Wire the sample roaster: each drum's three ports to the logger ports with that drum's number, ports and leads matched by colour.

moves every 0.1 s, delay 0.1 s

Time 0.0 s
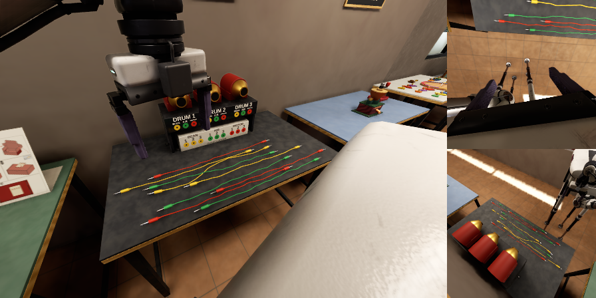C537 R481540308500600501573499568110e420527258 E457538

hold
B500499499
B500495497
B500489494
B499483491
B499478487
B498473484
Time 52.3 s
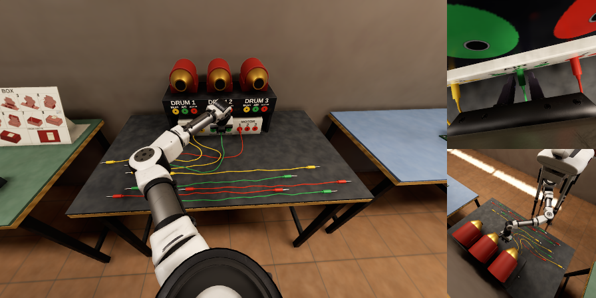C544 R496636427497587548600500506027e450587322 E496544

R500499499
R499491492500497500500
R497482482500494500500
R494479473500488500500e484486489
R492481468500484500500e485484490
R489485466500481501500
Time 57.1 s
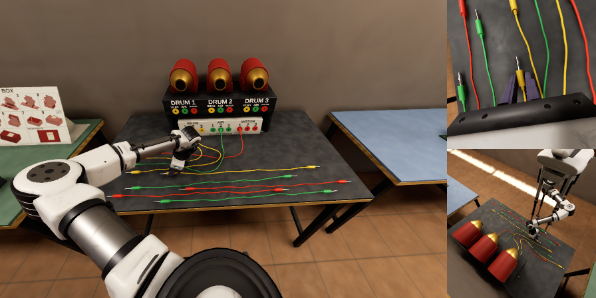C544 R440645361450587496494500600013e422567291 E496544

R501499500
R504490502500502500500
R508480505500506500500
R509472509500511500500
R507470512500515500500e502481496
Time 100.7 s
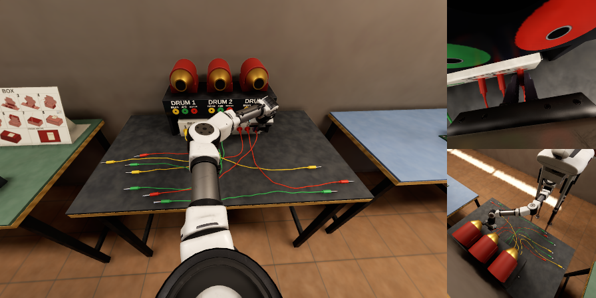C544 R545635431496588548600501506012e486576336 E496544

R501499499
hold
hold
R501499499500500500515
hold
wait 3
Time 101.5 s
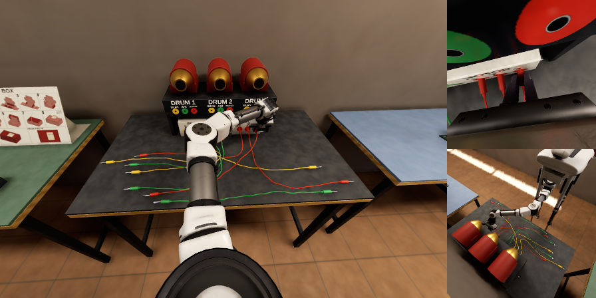C544 R545635430497587550600500506016e485576336 E496544

hold
R498495495500499500500e496492499
R496487486500497500500
R492480474500494500500
R485479462500489500500
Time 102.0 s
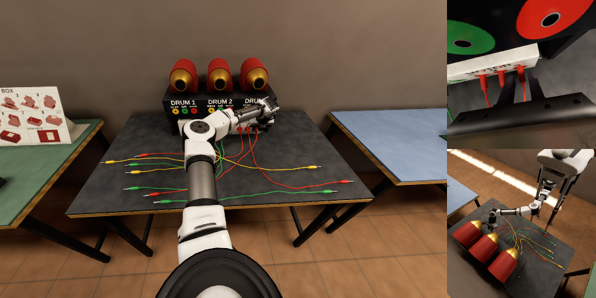C544 R545633427496587550600500508027e483573335 E496544

R479481455500485500500e472477490
R474485451499482500500e470478487
R469490451499481501500e471481486
R465493453499481501500e470485485
R462496455500481501500e470488484
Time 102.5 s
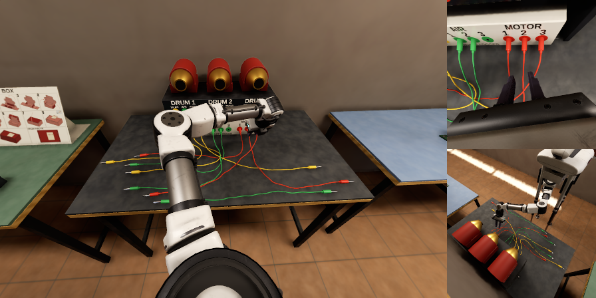C544 R534624405484587547594500533027e468563330 E496544

R459499456500481500500e469490482
R457501457499481500500e470492481
R456502458499481500500e469493479
R457503459499482500500e470495478
R457503459499482501500e471495477
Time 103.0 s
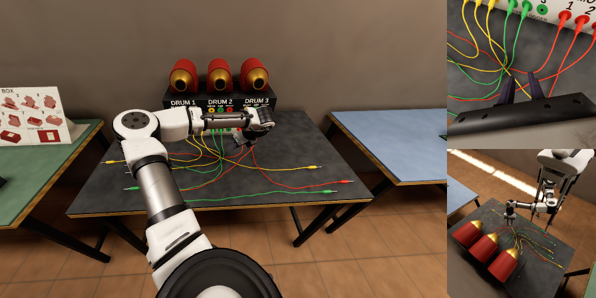C544 R514623382469587540579499562027e452558320 E496544

R456502459499481501500e471496475
R456502459500481501500e471496473
R457503459500482500500e471497470
R457503458499482500500e472497468
R457503458499481500500e473498466
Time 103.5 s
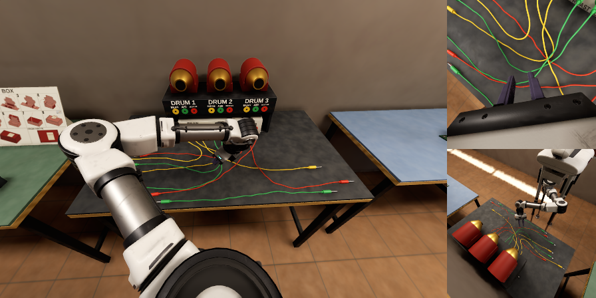C544 R492625361458586528555499583027e436556306 E496544

R457503459499481500500e475498464
R458503459500482500500e475499460
R458503459500482501500e476499458
R459504460499482501500e478499457
R460506462499482500500e482499457
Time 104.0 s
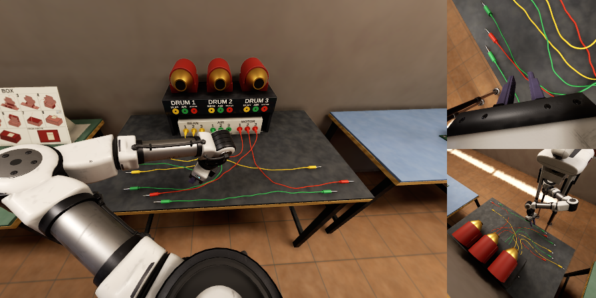C544 R470626340452587513526499597027e423555286 E496544

R465509468500483500500
R472512477500486500500
R482511487500491500500
R491507495
R497503499499498500500
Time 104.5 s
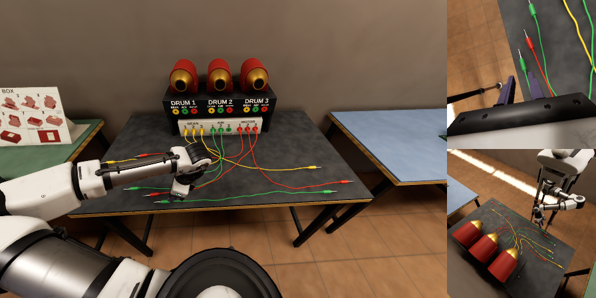C544 R453631325450587500500500600027e416557269 E496544

R500501501
R501500501500500501500
hold
R500500500
hold
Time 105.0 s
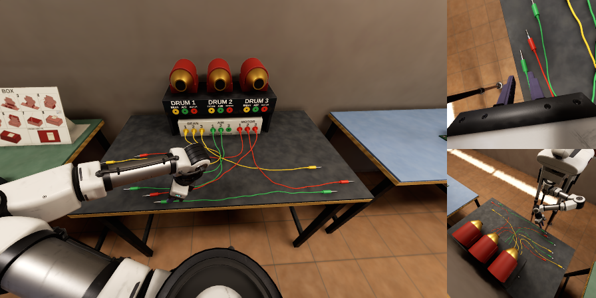C544 R453632325450586499498500600027e416557269 E496544

R498504501
R494509503500498500500
R490515505500497500500
R488518505500497499500
R488518504500498499500e498508498
